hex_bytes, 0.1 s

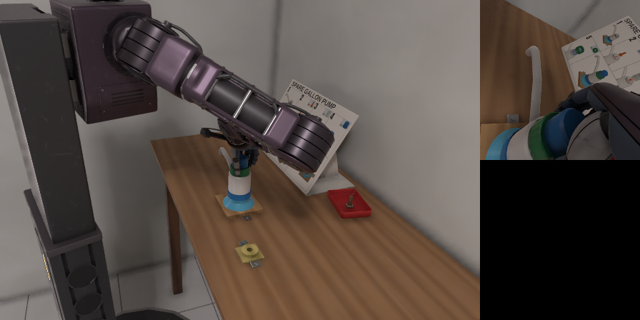R 15 507 921, -1 100 0, 32 0 95, 46, tips 5 10 104, 21 68 106, 5 69 106, -10 63 103, -24 62 92. Base. Camera 637, 2 47 88, 100 -3 0

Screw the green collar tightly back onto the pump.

8008008008008008009D98008008008027F77F38008008008017EF7FC800800800800800800
